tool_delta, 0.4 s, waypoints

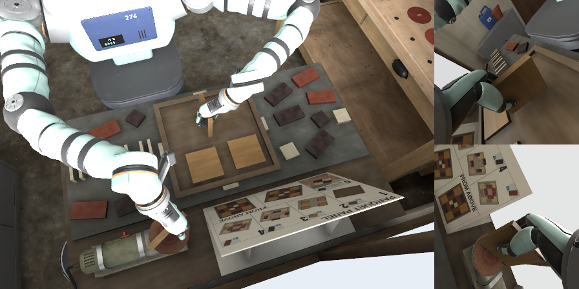R -75 656 97, -12 99 3, 67 10 -74, 9, tips 13 27 105, 20 48 106, 5 50 105. L -7 765 424, -5 100 -1, 94 5 34, 9, tips 13 -28 104, 20 -49 105, 5 -50 105. Base. Camera 861, 3 91 41, 100 -3 0

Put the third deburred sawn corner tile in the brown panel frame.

R501500501500500500491t503519493i498488496m500493497 L500501500500500500491t502485495i498509497m499506498 B500500500
